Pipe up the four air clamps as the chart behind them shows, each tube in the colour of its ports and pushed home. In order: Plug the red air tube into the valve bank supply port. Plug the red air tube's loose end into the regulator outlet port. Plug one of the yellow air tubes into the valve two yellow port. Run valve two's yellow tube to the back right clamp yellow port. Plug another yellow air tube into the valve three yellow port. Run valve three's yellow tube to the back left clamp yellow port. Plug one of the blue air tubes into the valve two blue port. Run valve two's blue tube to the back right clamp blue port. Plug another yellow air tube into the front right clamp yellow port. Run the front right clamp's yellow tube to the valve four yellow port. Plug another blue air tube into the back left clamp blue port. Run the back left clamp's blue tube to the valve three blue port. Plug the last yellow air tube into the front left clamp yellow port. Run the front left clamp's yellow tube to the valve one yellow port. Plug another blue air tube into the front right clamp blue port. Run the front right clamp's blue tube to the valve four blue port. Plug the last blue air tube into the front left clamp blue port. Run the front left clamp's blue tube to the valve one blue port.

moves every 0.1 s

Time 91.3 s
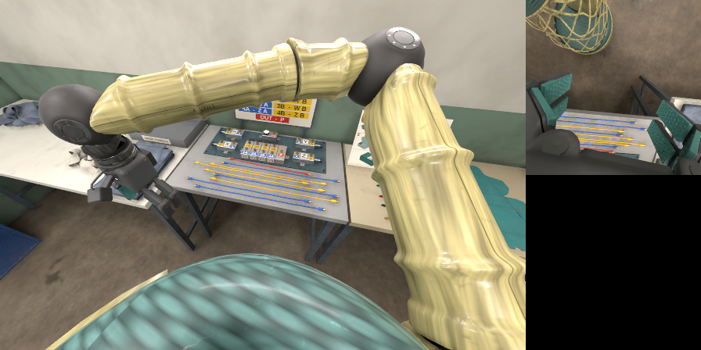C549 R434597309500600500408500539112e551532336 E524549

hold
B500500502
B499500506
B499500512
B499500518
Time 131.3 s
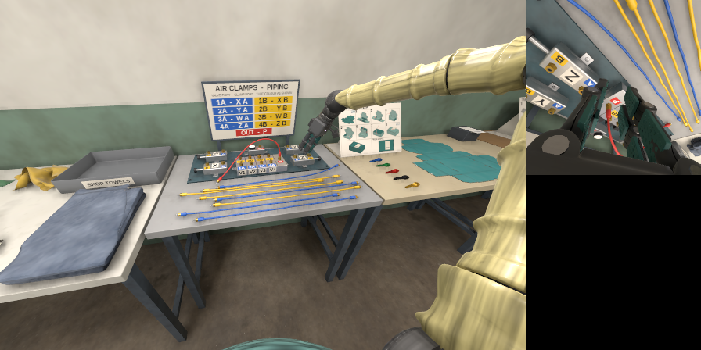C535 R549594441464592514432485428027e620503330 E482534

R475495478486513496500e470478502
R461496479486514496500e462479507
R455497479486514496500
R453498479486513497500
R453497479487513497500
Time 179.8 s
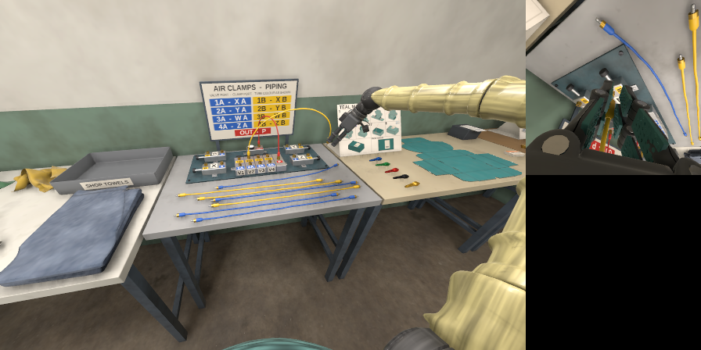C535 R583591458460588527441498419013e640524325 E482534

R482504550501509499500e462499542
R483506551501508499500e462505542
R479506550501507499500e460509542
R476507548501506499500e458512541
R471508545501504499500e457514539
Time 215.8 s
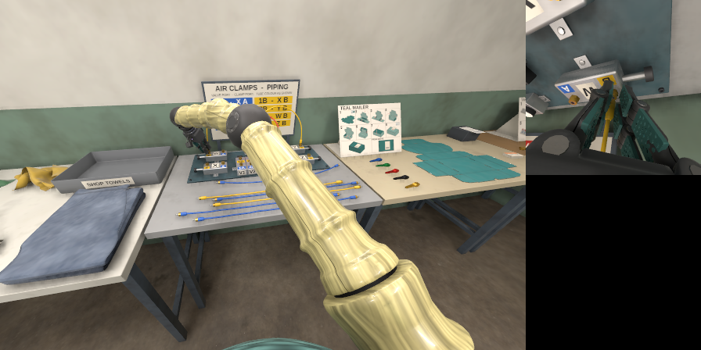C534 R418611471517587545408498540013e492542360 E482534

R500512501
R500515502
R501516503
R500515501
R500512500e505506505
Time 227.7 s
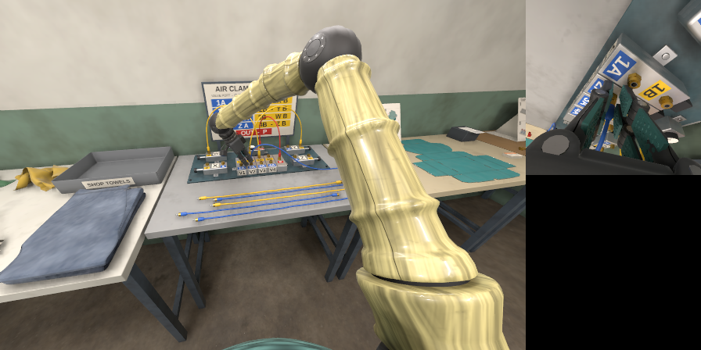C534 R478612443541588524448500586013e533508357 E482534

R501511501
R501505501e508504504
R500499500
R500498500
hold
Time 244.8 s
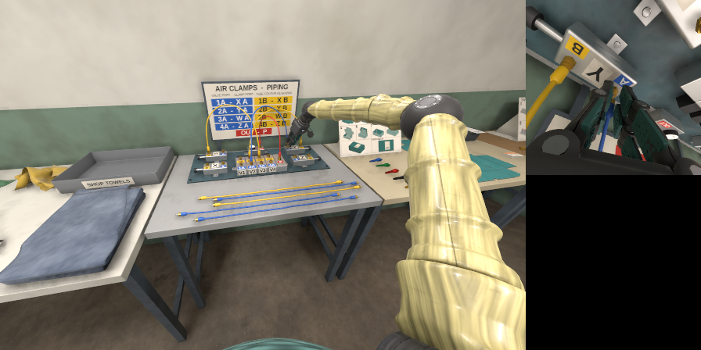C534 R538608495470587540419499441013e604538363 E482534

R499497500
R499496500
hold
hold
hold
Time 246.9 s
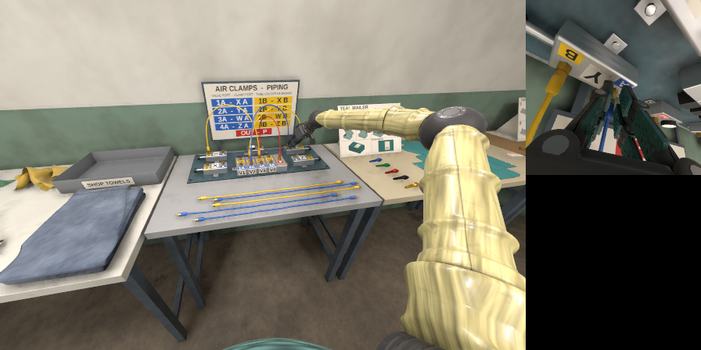C534 R540610494458575550420494441013e617543359 E482534

R500510500
R499513501
R499516502
R498518502
R500519500
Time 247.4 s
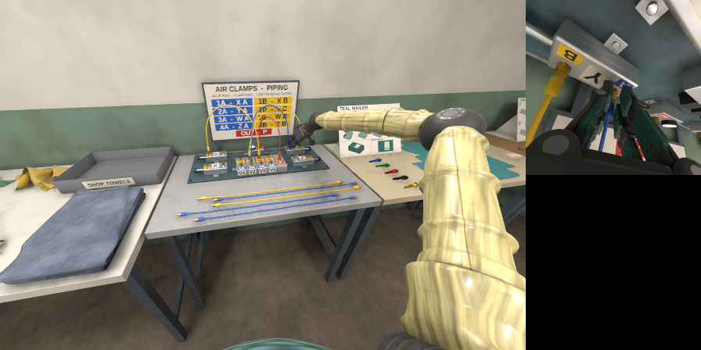C534 R539611494457574552420495441013e617544360 E482534

R501518499
hold
R499512501
R499506501
R499501500
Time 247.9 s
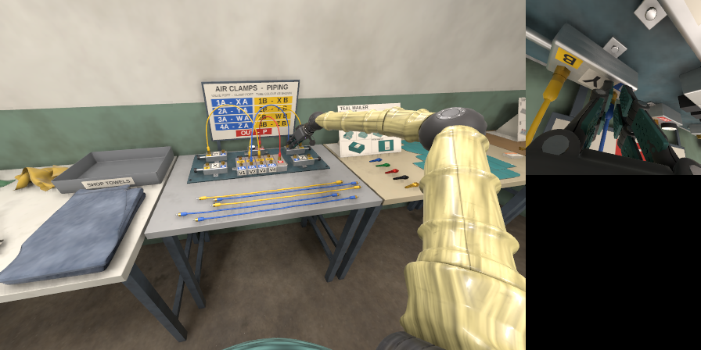C534 R540612494458575550420494441013e617544359 E482534

R500500500
hold
R499500500
hold
hold
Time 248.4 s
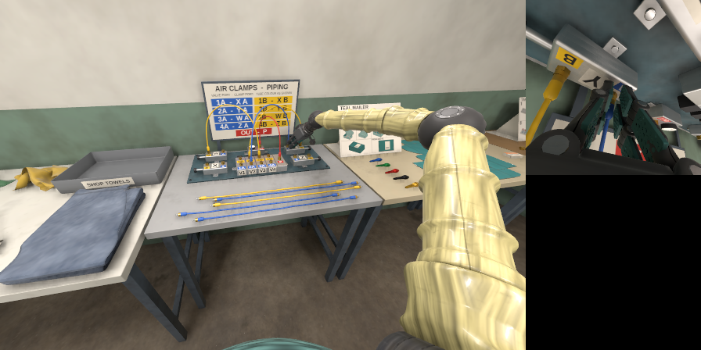C535 R540612493458576549420494441013e616543359 E482534

R499500500499500500514
hold
hold
hold
hold
hold
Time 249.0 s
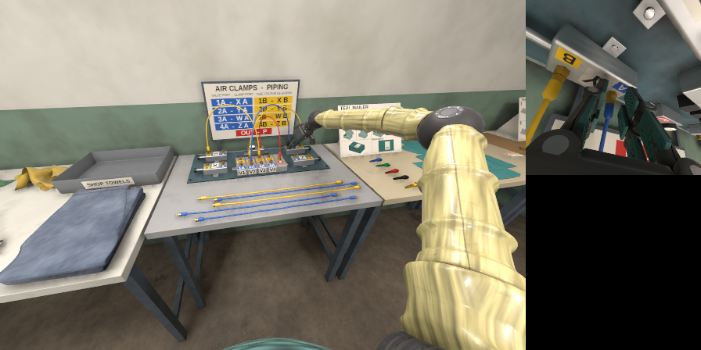C535 R539612493458577549420494441027e616543359 E482534

R507487492
R514474483
R521465473500499498500e527485475
R525467466498498495500e530486471
R529474461496496491500
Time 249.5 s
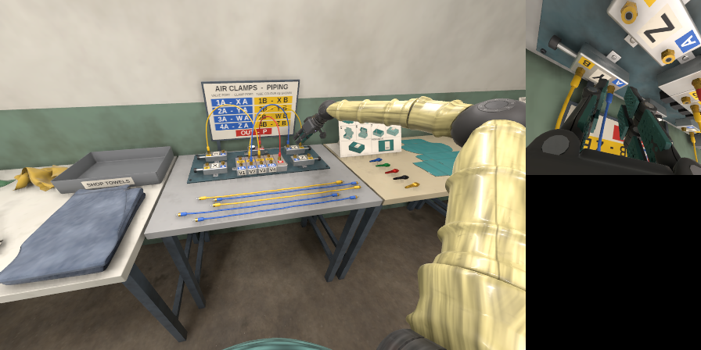C535 R550598481461579547421497439027e627537349 E482534

R528481458494493487500
R522488455493492485500
R516493453493491483500
R512496451493491483500e509484481
R509498451493492483500e507485482
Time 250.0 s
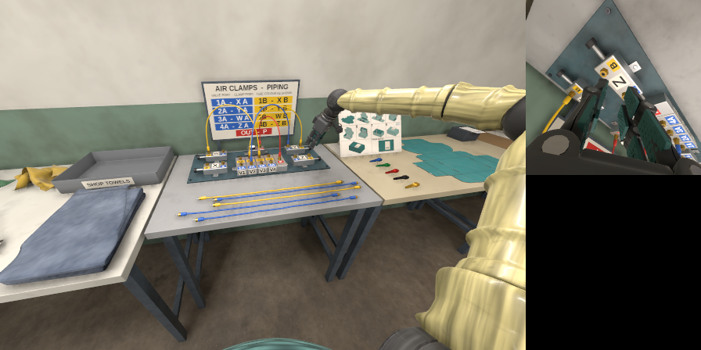C535 R561593456480592534432512428027e636528336 E482534

R508500455492492482500e502484486
R508500461492491482500
R508502472493491483500
R509504480493492483500
R508505485492492482500
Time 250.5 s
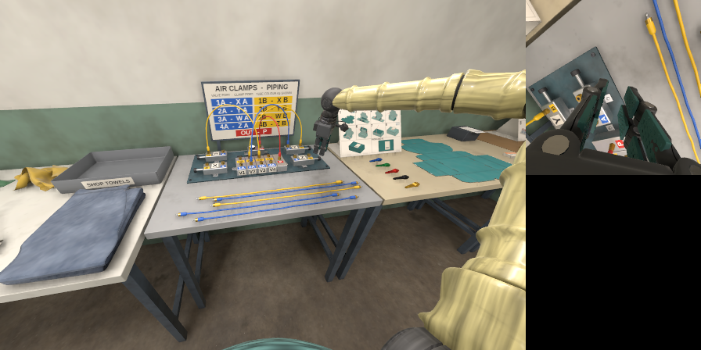C535 R567595440507597522450522417027e634519331 E482534

R508505487492492482500
R508505489493492483500
R508505489493492483500e480488508
R507506489493491483500
R507506488493491483500
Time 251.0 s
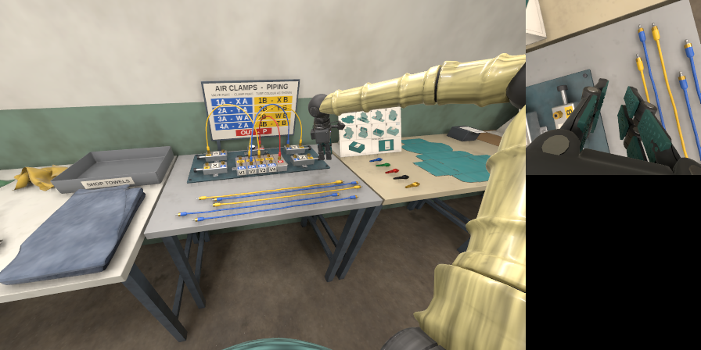C535 R571598433535593513472524407027e624511334 E482534

R507505488494492483500
R507505488494492483500
R507506489493492483500e479490508
R507506489493492483500
R507507488494492483500
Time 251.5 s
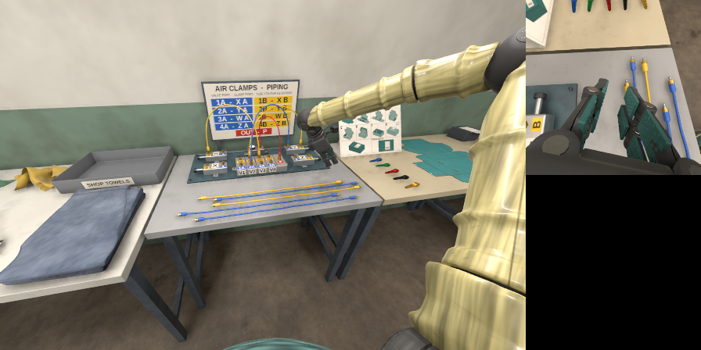C535 R576602427561579511494518402027e612505338 E482534

R506507488494492484500
R506507488494492484500
R507508489494492483500e477495509
R508512489493492483500e478499511
R509519491494493484500e477502514
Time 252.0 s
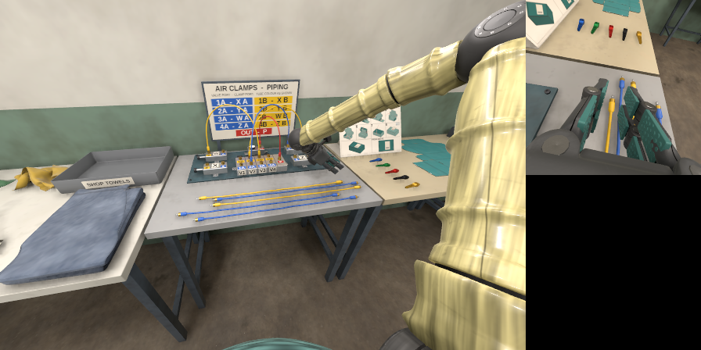C535 R580608421581557514513506401027e600501342 E482534

R511526496495494487500e479507517
R511530499496495491500e485512518
R507520500498497495500e492509512
hold
R499499499
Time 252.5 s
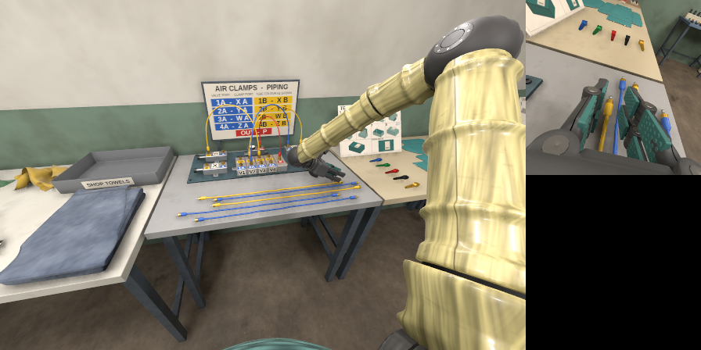C535 R584618421586548517519500402027e593505349 E482534

hold
hold
hold
R496507500500500500486
R494514500500499500500
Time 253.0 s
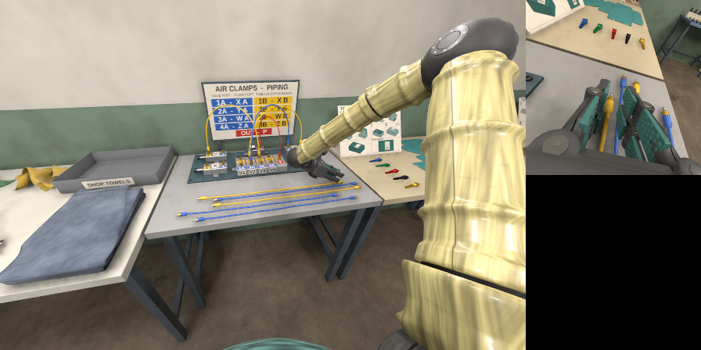C534 R583620421586548517519500402014e592506350 E482534

R495515501
R498510500e500507505
R499504499e503504502
R500501500500500501508e502501500
R500500500
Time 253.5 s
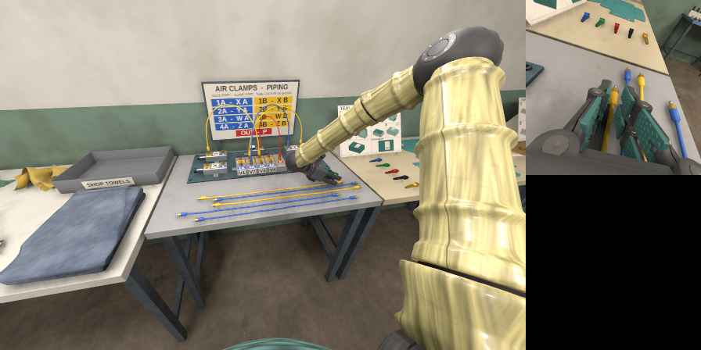C534 R582624421585549518520500402021e591508352 E482534

hold
hold
R502500500
R512501501
R521501501e513502495
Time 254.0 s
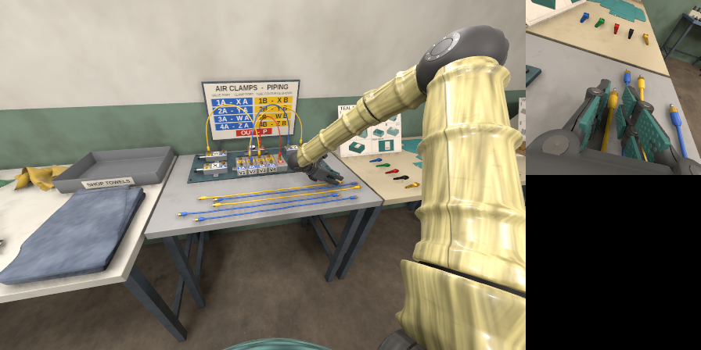C535 R585623421585549518520500402021e592508351 E482534

R517501501e512502496
hold
hold
hold
R500501500500500500479
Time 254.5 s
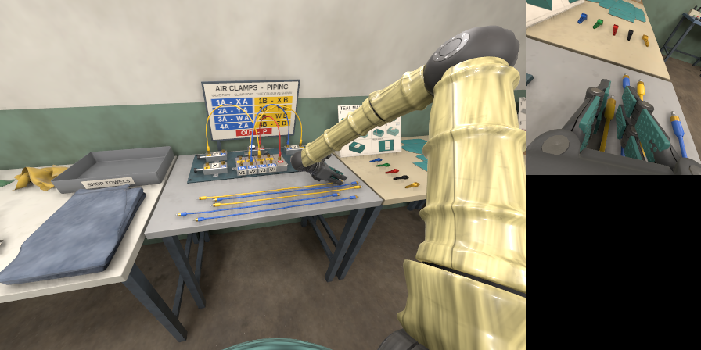C535 R588623422585549518520500402021e595508350 E482534

hold
hold
hold
R502495500
R504484503499500501500
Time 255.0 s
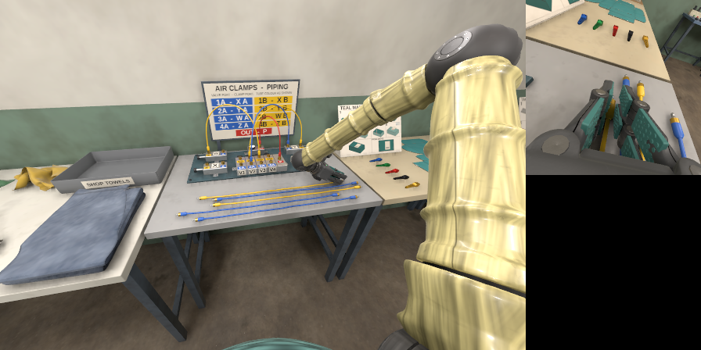C535 R589622422585549518520500402012e595508349 E482534

R510473509499500504500e518490484
R518467517499500508500e530493478
R526467524498500511500e536497476
R530469529498500512500e536502479
R530469530498500513500e534505482
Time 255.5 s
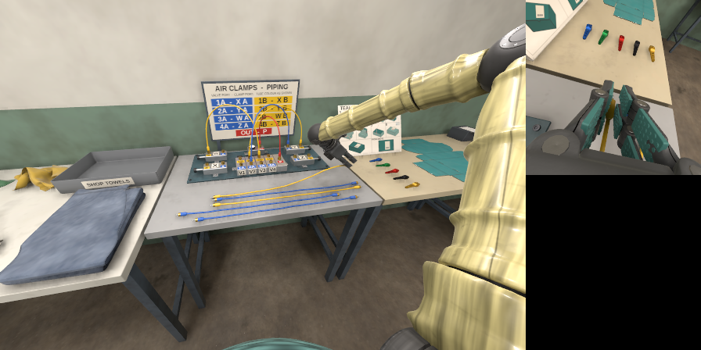C535 R601605434575565515520500402012e611505339 E482534

R529469529498499513500e530508485
R523469527498499515500e526510488
R511472522497500517500e521510491
R499476516497500517500e516510495
R490482510497500517500e514510497
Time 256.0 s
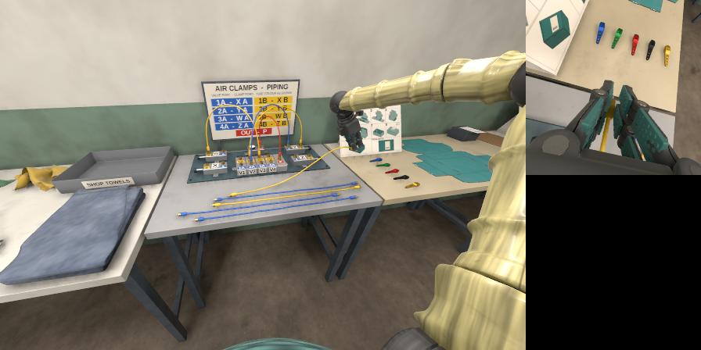C535 R608590446552585510520500402012e624511334 E482534

R487488507497500518500
R487495506497500518500
R486499505497500518500
R486501505497500518500
R485501505497501519500
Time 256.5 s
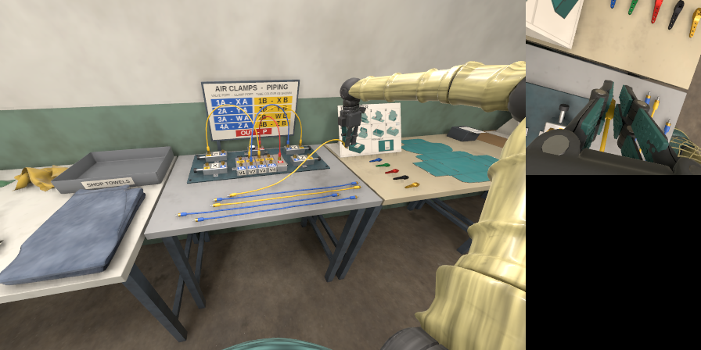C535 R600588450520598504520500402012e629518335 E482534

R485503506497501519500e509520507
R482503511497501518500e504521511
R477503518497502519500
R472503523497503518500
R467503527497504518500
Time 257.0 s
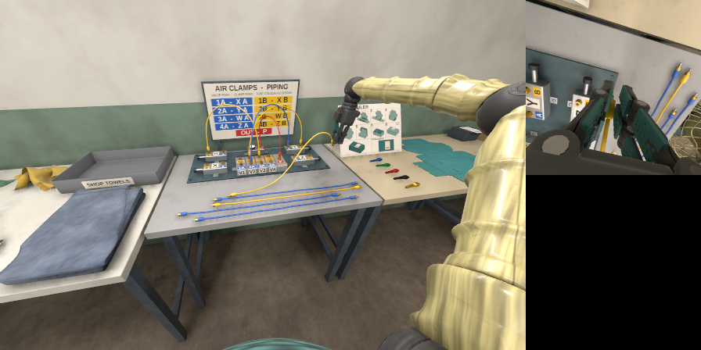C535 R588590459485599497516499401012e628527342 E482534

R465504527498504518500
R464506524499504518500
R466510520499504519500
R468515517499503519500
R475515512499502514500
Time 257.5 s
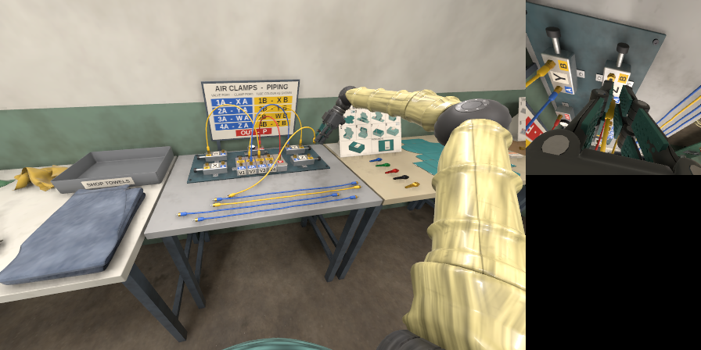C535 R570595470453588495511500401012e620538354 E482534

R488508505
R496500500500500502500
hold
hold
R498513500499500497500
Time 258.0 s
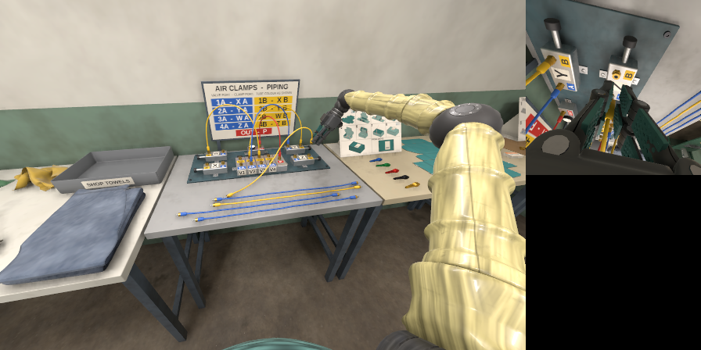C535 R568597471450587494510499401012e620541356 E482534

R496524499499500494500
R496525499499500494500e497505504
R498518499
R499512499500500499500
R499508499
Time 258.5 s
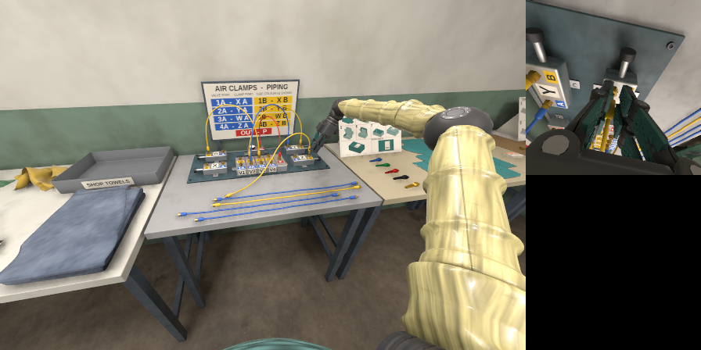C535 R567608471456590493510497401012e618543357 E482534

R499505499
R500504499
hold
hold
hold
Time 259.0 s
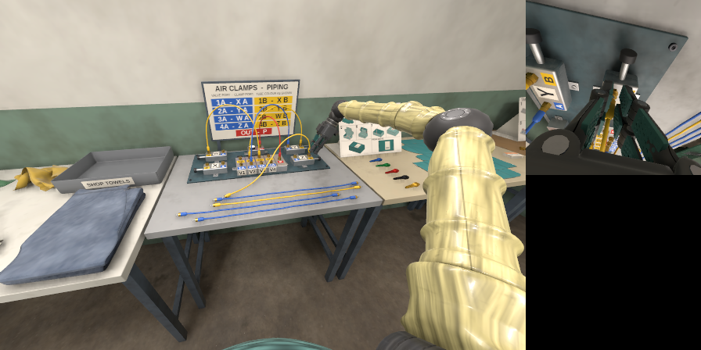C535 R567610471456590493510498401012e619544358 E482534

R499506500
R498511499
R497513499
R497514499
R499514500
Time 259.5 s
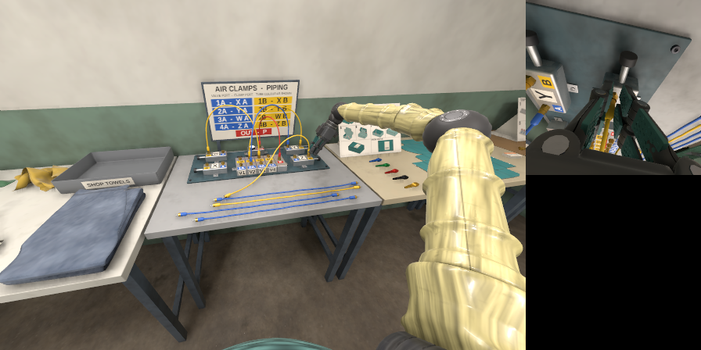C534 R567612471455589494510498401013e619545358 E482534

R500511500
hold
R498509500
R499503500
R499497500
R499496500
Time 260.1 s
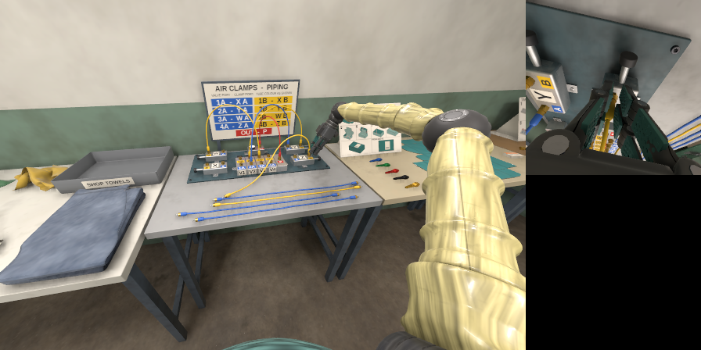C535 R567611471456589493511497401012e619544358 E482534

hold
hold
R499499499
hold
hold
hold
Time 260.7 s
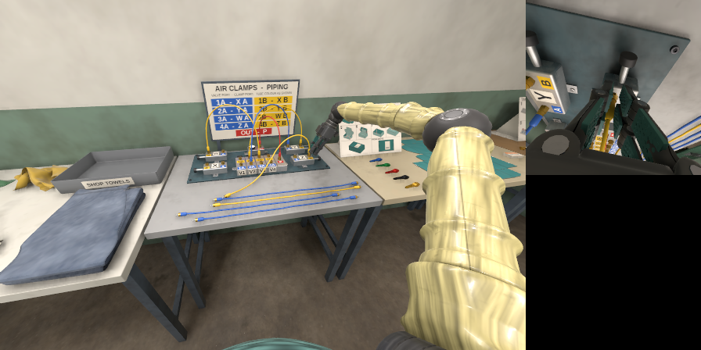C535 R567612471456590493510498401012e619544358 E482534

R499499499500500500514
hold
hold
R500499500
hold
